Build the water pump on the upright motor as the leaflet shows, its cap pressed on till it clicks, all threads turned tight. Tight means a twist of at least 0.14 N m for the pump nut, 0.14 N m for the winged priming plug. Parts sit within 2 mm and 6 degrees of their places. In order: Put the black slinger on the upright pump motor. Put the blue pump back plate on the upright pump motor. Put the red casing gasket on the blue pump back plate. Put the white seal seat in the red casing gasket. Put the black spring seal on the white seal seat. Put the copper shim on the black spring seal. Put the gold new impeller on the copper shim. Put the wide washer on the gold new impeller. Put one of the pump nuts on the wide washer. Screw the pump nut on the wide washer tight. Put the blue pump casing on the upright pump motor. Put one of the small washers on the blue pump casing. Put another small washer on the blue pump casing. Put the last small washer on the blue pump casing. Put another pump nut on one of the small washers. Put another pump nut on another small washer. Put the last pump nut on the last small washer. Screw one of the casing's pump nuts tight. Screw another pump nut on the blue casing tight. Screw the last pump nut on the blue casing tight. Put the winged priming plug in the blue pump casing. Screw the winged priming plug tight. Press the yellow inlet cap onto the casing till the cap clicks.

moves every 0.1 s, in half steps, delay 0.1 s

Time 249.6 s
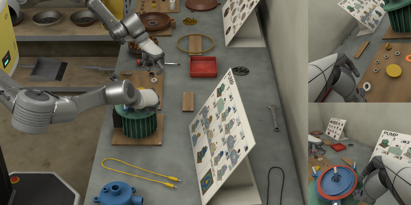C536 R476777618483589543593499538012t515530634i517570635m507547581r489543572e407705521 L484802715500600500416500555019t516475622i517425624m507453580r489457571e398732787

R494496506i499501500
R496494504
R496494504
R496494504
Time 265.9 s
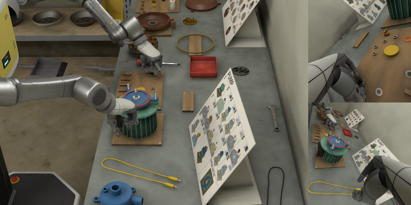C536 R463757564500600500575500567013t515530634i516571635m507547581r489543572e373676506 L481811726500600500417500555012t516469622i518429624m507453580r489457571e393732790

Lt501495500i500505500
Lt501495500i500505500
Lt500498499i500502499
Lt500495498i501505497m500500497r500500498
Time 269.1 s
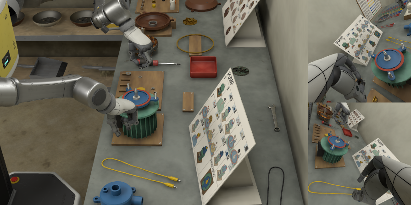C536 R463757564500600500575500567013t515530634i516571635m507547581r489543572e373675506 L472760658500600500417500555008t517466622i519433624m507451568r489454560e429721758

L484502392t500494498
L484504398t500497499i500502499m500500501r500500501
L487502422t500496498i500503499m500500502r500500502
L489502450t500495498i500504499e515502452
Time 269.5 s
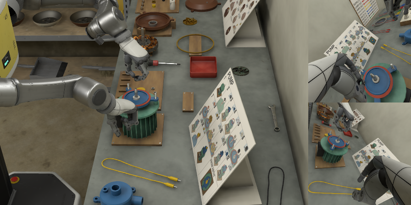C536 R463757564500600500575500567013t515530634i516571635m507547581r489543572e373675506 L470761637499600500417499555008t517466622i519433624m507451569r489454561e437724739

L494500478t499496498i500503499
Lt499496499m500501501r500501501
Lt499496499m500501501r500501501
Lt499496499m500501502r500501502
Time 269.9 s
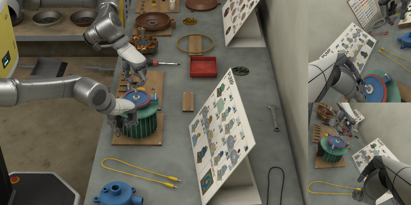C536 R463757564500600500575500567013t515530634i516571635m507547581r489543572e373675506 L469761634500600500417500555008t517466622i518433624m507452570r489454562e438724736

Lt499496499
Lt499496498
Lt499496498
L498498504t499496498
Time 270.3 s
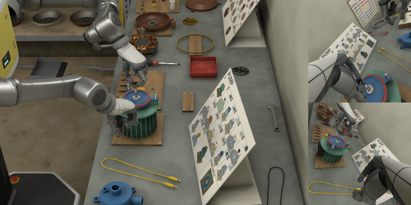C536 R463757564500600500575500567013t515530634i516571635m507547581r489543572e373675506 L469761633500600500417500555007t517466622i518433624m507453572r489455564e438724736

Lt499496499
Lt499496499
Lt499496499
Lt499496499
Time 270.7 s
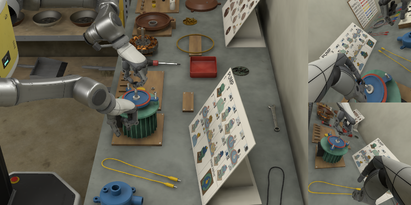C536 R463757564500600500575500567013t515530634i516571635m507547581r489543572e373675506 L469761634500600500417500555008t517467622i518433624m507453572r489455564e438724736

L498500502504500504500t499496499
L498502500508500510500t499496498
L500508498512500514500t499496498
L500516498510500514500t499496498
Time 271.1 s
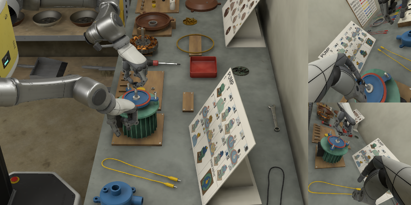C536 R463757564500600500575500567013t515530634i516571635m507547581r489543572e373675506 L469762634495600504417494555007t517466622i518433624m507453572r489455564e439722733

L500522500508500510500t499496499
L498522502t499496499
L498514502t499496499
L498506502t499496499
